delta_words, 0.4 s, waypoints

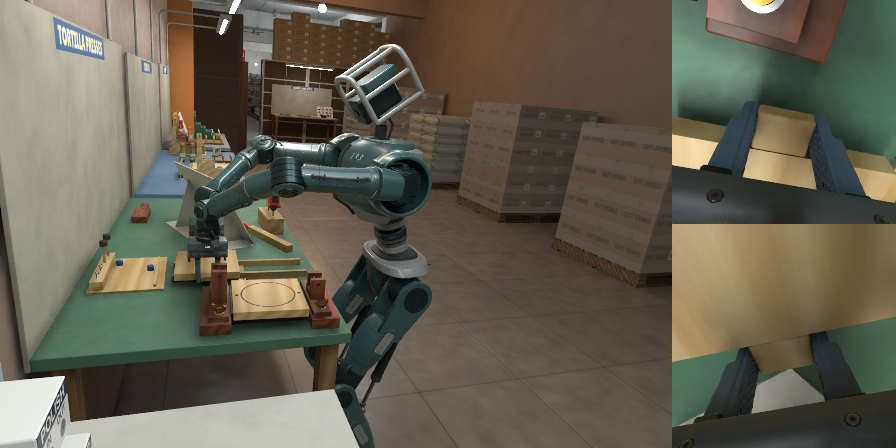R -401 551 1397, -7 97 23, -96 0 -29, 40. L -336 551 1180, -1 100 1, -96 -1 -28, 40. Base. Camera 1387, 2 29 96, 100 -8 0

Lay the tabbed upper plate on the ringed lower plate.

R up 7 close 9 L up 6 tipaway 0 close 10
